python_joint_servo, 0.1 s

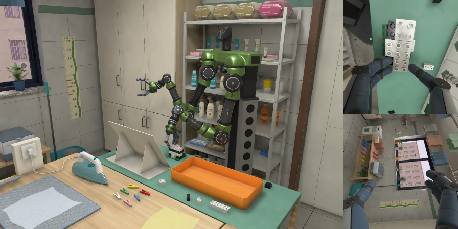R joints 14 17 139 0 -106 0, 608 -355 405, 97 -25 0, 0 0 100, 106, tips 0 -63 146, 12 61 147, -12 61 147. L joints -24 2 122 -32 -101 -133, 457 109 87, -3 -3 -100, 81 58 -4, 34, tips 0 25 144, 12 -26 146, -12 -26 146. Torso joints 562. Base. Camera 889 1830 840, -23 -93 -29, -97 25 0
right.servo_j([0.248, 0.300, 2.430, 0.000, -1.852, -0.001])
right.gripper.move(0.106)
right.move_thumb(0.000, -0.063, 0.146)
right.move_index(0.012, 0.061, 0.147)
right.move_middle(-0.012, 0.061, 0.147)
left.servo_j([-0.421, 0.038, 2.134, -0.563, -1.764, -2.324])
left.gripper.move(0.034)
left.move_thumb(0.000, 0.025, 0.144)
left.move_index(0.012, -0.026, 0.146)
left.move_middle(-0.012, -0.026, 0.146)
torso.move(0.562)
base.move(0.000, 0.000, 0.000)

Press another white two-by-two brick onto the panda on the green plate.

left.servo_j([-0.422, 0.068, 2.166, -0.571, -1.815, -2.356])
left.gripper.move(0.040)
left.move_thumb(0.000, 0.029, 0.145)
left.move_index(0.012, -0.028, 0.146)
left.move_middle(-0.012, -0.029, 0.146)
